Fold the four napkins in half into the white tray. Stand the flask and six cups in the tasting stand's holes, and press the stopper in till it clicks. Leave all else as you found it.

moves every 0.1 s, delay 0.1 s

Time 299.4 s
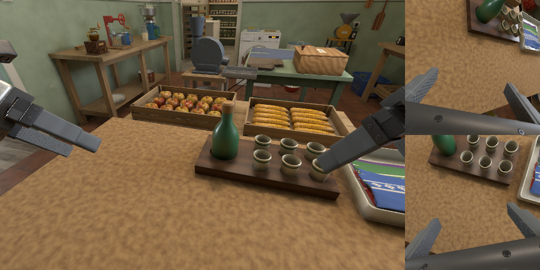C533 R550539298488589545597500525110e613491228 L452547311562574528575455452110e372531246 E515533

done
